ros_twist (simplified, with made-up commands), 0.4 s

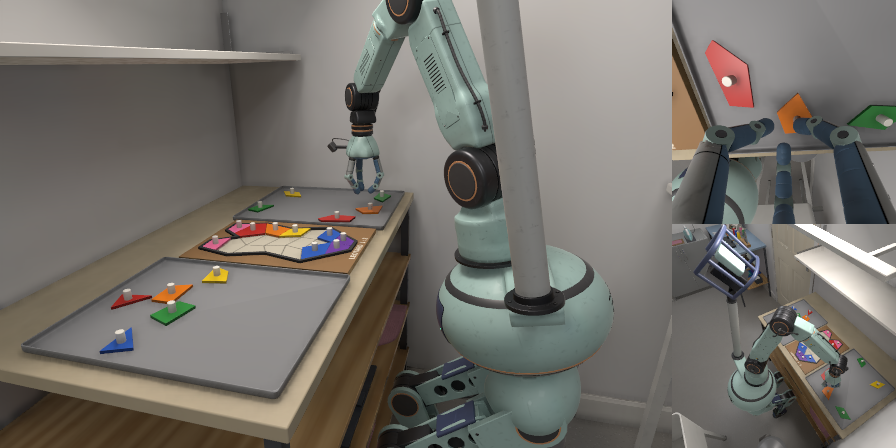R 281 -304 79, 0 0 -100, -56 -83 0, 27, tips 0 -22 146, 18 10 146, -19 11 146. Base. Camera -13 917 404, 28 -90 -33, -96 -28 -4

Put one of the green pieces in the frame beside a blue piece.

twist: {linear: {x: -0.033, y: -0.241, z: -0.018}, angular: {x: 0.00, y: 0.00, z: 0.00}}
gripper: {position: 0.027}
thumb: {thumb_x: 0.000, thumb_y: 0.000, thumb_z: 0.000}
index: {index_x: 0.000, index_y: 0.000, index_z: 0.000}
middle: {middle_x: 0.000, middle_y: 0.000, middle_z: 0.000}
cmd_vel: {linear: {x: 0.000, y: 0.000}, angular: {z: 0.000}}
